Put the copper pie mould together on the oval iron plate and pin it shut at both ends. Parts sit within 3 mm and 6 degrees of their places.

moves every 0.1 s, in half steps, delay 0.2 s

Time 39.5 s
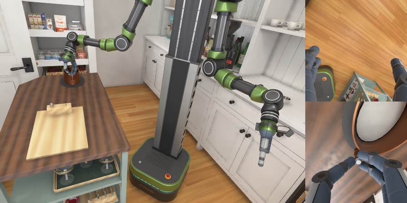C531 R368632552504600498544500590005t500490646i512512646m488512647e459570556 L626631384505594467439477425126t500575645i512426647m488426647e593576491

R491472490t500497499i500503499m500503499
R481450474t500496500i500504500m500504500
R476444442500502500500t500487500i500513500m500511500
R476454411500504500500t500485500i500514501m500512500
R485472386i500509501
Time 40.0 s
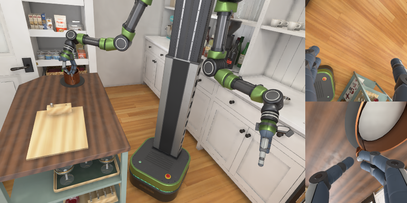C531 R366626549504600498544500590013t500485646i512515646m488516647e457569555 L626630384505594467439477425126t500575645i512426647m488426647e593576491

R490484375500504502500
R500496372i500501500
R506502373500504502500
R511510374
R513512375499504502500
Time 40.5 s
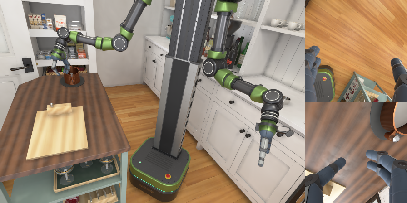C531 R363622524503600499546499589038t500472646i512527647m488527647e455569547 L626631384505594467439477424126t500575645i512426647m488426647e593576491

R515516375499504504500
R517518376
R519522376500502502500
R520524378500502502500
R522528377500504502500
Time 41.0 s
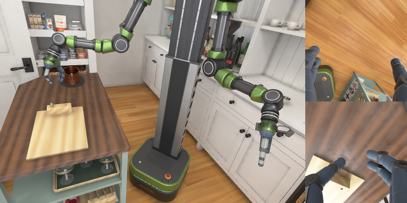C531 R366625497502600499549500587038t500472646i512527647m488527647e456568538 L626631384505594467439477424126t500575645i512426647m488426647e593576491

R527532380
R530534386499504502500
R533536391
R532536412499502502500
R530532435500502502500
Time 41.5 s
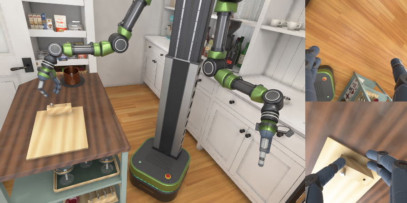C531 R371632471501600500551499586038t500472646i512527647m488527647e454565527 L626631384505594467439477424126t500575645i512426647m488426647e593576491

R520522464
R511510485
hold
hold
hold
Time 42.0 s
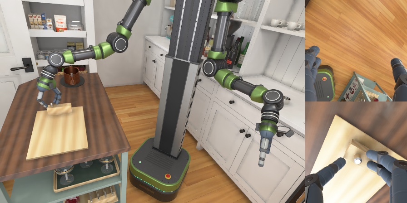C531 R376638460500600501552499586038t500472646i512527647m488527647e454564523 L626631384505594467439477424126t500575645i512426647m488426647e593576491

hold
hold
Rt500517501i500488501m500487501
hold
Rt500516500i500487500m500486500
Ri500492499m500492499
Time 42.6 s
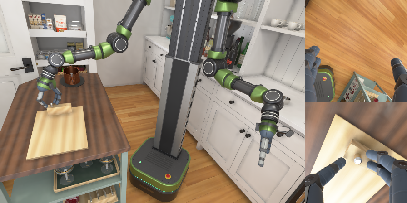C531 R376638460500600500552500586025t500480647i512522647m488522648e454564523 L626631384505594467439477424126t500575645i512426647m488426647e593576491

Rt500503499
Rt500503498i500495498
Rt500505497i500493498m500498499
Rt500506497i500491497m500497498
Rt500506497i500490497m500496498
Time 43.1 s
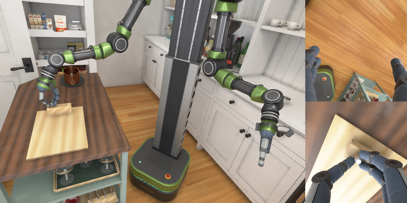C531 R375638460500600500552500586006t500490646i512513647m488512647e454564523 L626631384505594467439477425126t500575645i512426647m488426647e593576491

Rt500507497i500489496m500496498
Rt500508497i500488496
hold
hold
R500486502
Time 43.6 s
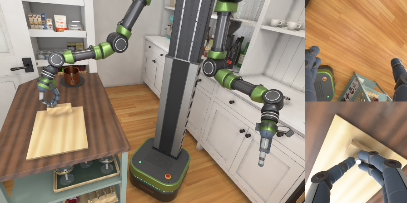C531 R375638460500600500552500586004t500490645i512512647m488511646e454564523 L626631384505594467439477425126t500575645i512426647m488426647e593576491

R500472502
R500452502
R502438501
R502424501
R502422501
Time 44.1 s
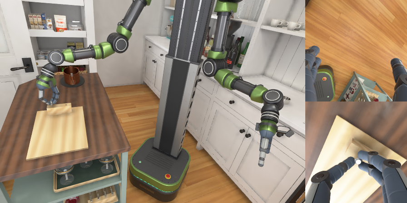C531 R375633460500600500552500586004t500490645i512511647m488511646e455564524 L626631384505594467439477424126t500575645i512426647m488426647e593576491

R502430501
R500446502
R500468502
hold
hold
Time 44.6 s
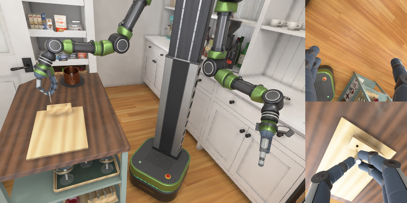C531 R376619460500600500552500586004t500490645i512511647m488511646e455565524 L626631384505594467439477424126t500575645i512426647m488426647e593576491

hold
R495482532500504500500
R489466564500508500500
R483458601500514500500
R479460618500516500500
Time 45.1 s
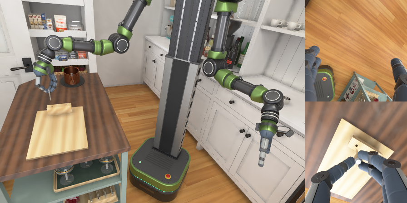C531 R375616464500600500553500585004t500490645i512511647m488511646e456566526 L626631384505594467439477424126t500575645i512426647m488426647e593576491

R478468629502516500500
R474474632502516500500
R474480632501516498500
R474486632501516498500
R475488634503516497500
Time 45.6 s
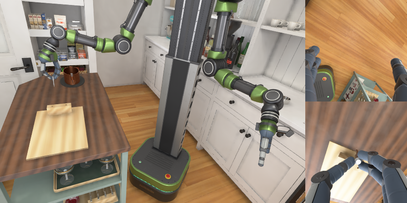C531 R369609490500600500563499578004t500490645i512511647m488511646e459569536 L626631384505594467439476425126t500575645i512426647m488426647e593576491

R475490634504518499500
R477492633502518500500
R477494633502518500500
R477498635502516500500
R475500634502516500500
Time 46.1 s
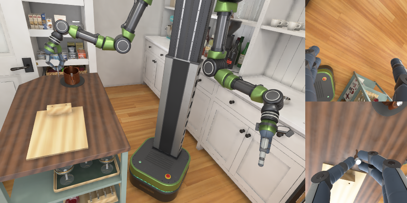C531 R363607518502600501572498569004t500490645i512511647m488511646e458570544 L626631384505594467439477425126t500575645i512426647m488426647e593576491

R475502634502516500500
R475504634502516500500
R477506633502516500500
R477508633502516500500
R477510633504518499500
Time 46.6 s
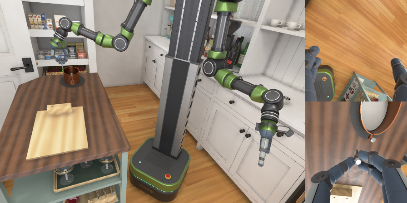C531 R358608547503600502580497560004t500490645i512511647m488511646e455568552 L626631384505594467439477425126t500575645i512426647m488426647e593576491

R475512634504518499500
R476516631502516500500
R476520631502516500500
R478528629502516500500
R478532623502516501500
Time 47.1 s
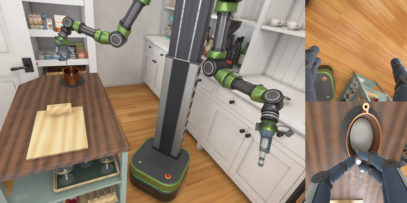C531 R352612575504600503587495549004t500490645i512511647m488511646e448564562 L626630384505594467439477425126t500575645i512426647m488426647e593576491

R484536603502514501500
R488532579502510501500
R495522547502506500500
hold
hold
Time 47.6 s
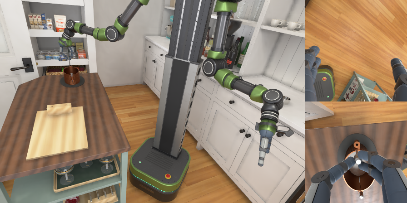C531 R348619596505600503591494541004t500490645i512511647m488511646e442559570 L626630384505594467439477425126t500575645i512426647m488426647e593576491

hold
hold
hold
hold
hold
hold
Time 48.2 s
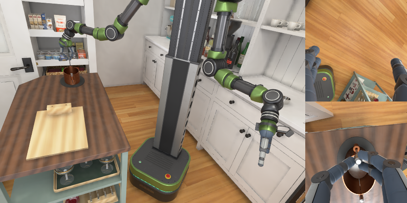C531 R348619596505600504591494541004t500490645i512511647m488511646e442559570 L626630384505594467439477425126t500575645i512426647m488426647e593576491

R504500499
R504504501
R504510501
R502514501
R502516501
R502520501
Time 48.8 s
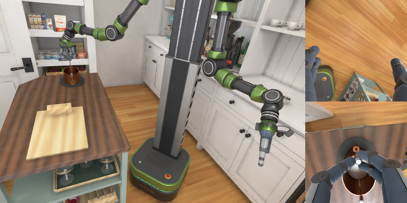C531 R348621596505600504591494541004t500490645i512511647m488511646e442559570 L626630384505594467439477425126t500575645i512426647m488426647e593576491

R504526501
R504530499
R502532500
R502530500
R502528501
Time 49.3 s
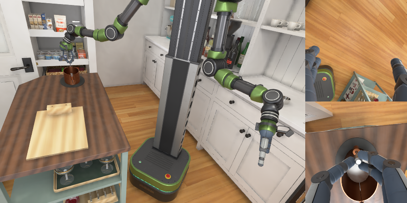C531 R348627596505600504591494541004t500490645i512511647m488511646e441558570 L626630384505594467439477425126t500575645i512426647m488426647e593576491

R502522500
R500514500
R500508498
hold
R500500500
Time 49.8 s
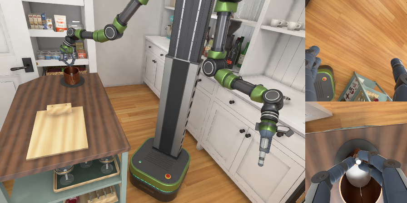C531 R348632596505600504591494541004t500490645i512511647m488511646e440558571 L626630384505594467439477425126t500575645i512426647m488426647e593576491

hold
hold
hold
R502496501t500501500i500500499m500500501
R502494501t500499500i500499500m500499500
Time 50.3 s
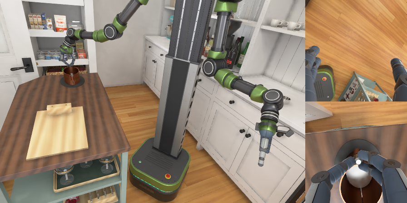C531 R347632596505600504591494541004t500490645i512511647m488511646e440557571 L626630384505594467439477425126t500575645i512426647m488426647e593576491

Rt500499500i500501500m500501500
R504490501t500498500i500502500m500503500
R506470499502502501500t500497500i500503500m500504500
R514446497505500503500t500491499i500507499m500509499
R533434490510500508500t500484500i500514499m500516500
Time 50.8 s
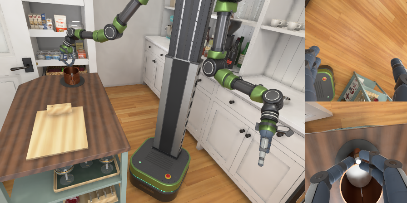C531 R347630596504600504591494540010t500487646i512515647m488514647e440558571 L626630384505594467439477425126t500575645i512426647m488426647e593576491

R554434487515500511500t500478500i500521500m500523501
R575436480522500513500t500475500i500525500m500526501
R587432477525500517500t500474500i500526500m500527500
R594434473527498516500t500477499i500523499m500523499
R594438473527498516500m500514499
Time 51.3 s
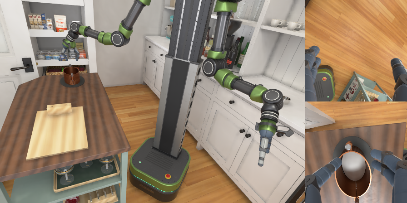C531 R358617593496599516592497540071t500456646i512543647m488544647e457569563 L626630384505594467439477424126t500575645i512426647m488426647e593576491

R583450476522500513500
R566464482517500510500t500497500i500503500
R541480490510500506500
hold
hold
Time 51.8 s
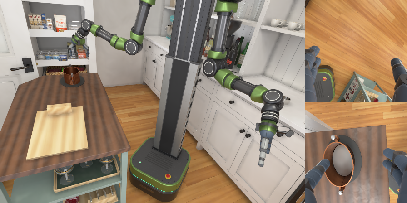C531 R374606588486594530592500540100t500441645i512558647m488558647e477575555 L627631384505594467439477424126t500575645i512426647m488426647e593576491

hold
hold
hold
R502500501
hold
R500502502
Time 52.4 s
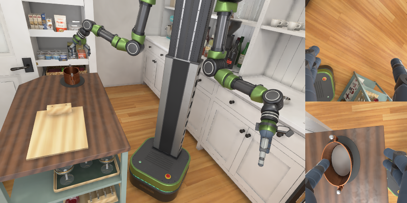C531 R374606588486594531592500540100t500441645i512558647m488558647e478575555 L626631384505594467439477425126t500575645i512426647m488426647e593576491

hold
hold
hold
hold
hold
hold
